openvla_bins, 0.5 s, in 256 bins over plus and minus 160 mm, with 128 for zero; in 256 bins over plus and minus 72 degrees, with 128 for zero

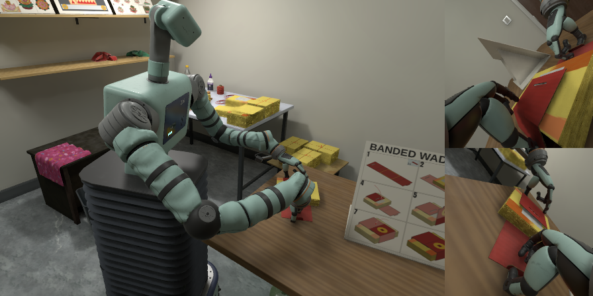R 242 229 939, 0 90 44, 46 -39 80, 14, tips 14 20 91, 14 56 91, 5 36 62. L 289 124 1092, 34 93 14, -70 15 70, 49, tips 7 3 103, 13 -81 105, 5 -37 62. Base. Camera 602, 1 -91 -42

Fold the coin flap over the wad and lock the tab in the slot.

127 129 124 128 128 128 0 128 129 127 128 129 129 128 128 128 128 128 128 128 128 128 142 130 126 129 128 128 128 128 128 128 128 128 128
